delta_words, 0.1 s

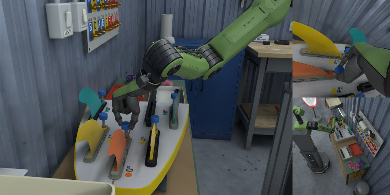R -51 327 641, 0 100 0, -81 0 58, 10, tips 14 30 124, 16 65 126, 7 44 69, -10 41 62. Base. Camera 485, 0 36 93, 100 -1 0

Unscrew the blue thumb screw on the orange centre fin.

R right 0 tipaway 0 close 10t496511498i504488497m500500499r500500500
